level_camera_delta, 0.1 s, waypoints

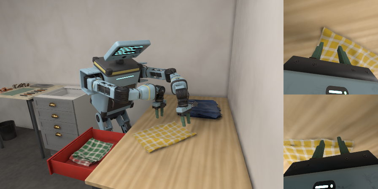R 112 559 1266, 0 100 -1, 74 1 67, 42. L 276 544 1086, 14 98 -15, -74 0 -68, 46. Base. Camera 1448, -1 29 96, 100 5 0

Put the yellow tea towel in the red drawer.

R499499499500500499500 L499500500499500501500 B501498421
